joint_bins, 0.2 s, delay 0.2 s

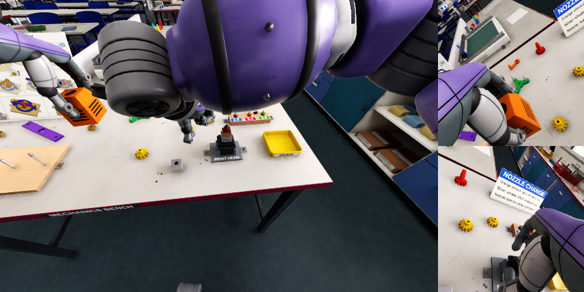R joints 140 2 -95 109 -114 100 -63, 463 96 124, 8 -1 -100, 97 -21 9, 17, tips 16 24 107, 17 68 108, 6 43 74, -10 40 66. L joints 140 85 -75 132 80 -94 58, 427 320 208, -1 0 -100, -97 -24 0, 45, tips 15 -18 124, 24 -78 126, 6 -78 125, -10 -44 55. Torso joints 304. Camera 196 10 379, 66 8 -75, 12 -99 0

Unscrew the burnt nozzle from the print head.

128 134 124 122 133 136 137 34 128 130 129 127 129 129 128 128 129 128 128 129 128 128 128 128 128 128 128 78 128 128 128 128 128 128 128 128 128 128 128 128 128
